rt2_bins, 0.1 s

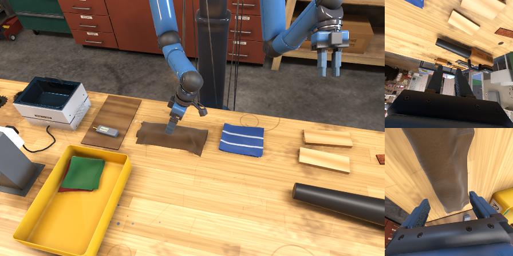R 502 -91 959, 9 -37 -93, 99 -10 13, 94. L 461 423 1225, 70 12 -71, -17 98 0, 30. Camera 1181 131 1799, -61 -13 -78, -16 99 -4

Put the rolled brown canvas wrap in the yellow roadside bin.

0 129 128 124 129 130 128 0 128 128 128 128 128 128 173
